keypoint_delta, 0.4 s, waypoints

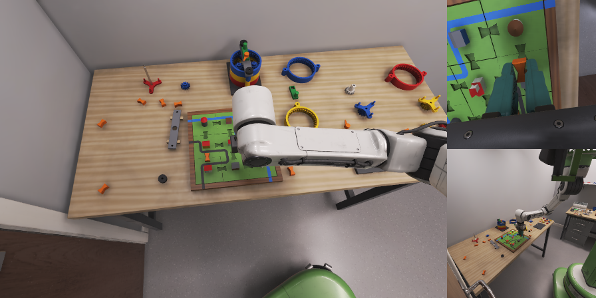R 70 561 235, 7 100 1, 10 0 -99, 15. Base. Head -30 65. Camera 646, 0 91 42, 100 0 0

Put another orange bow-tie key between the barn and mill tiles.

R504527499499500496499500508 B500500500 E500499
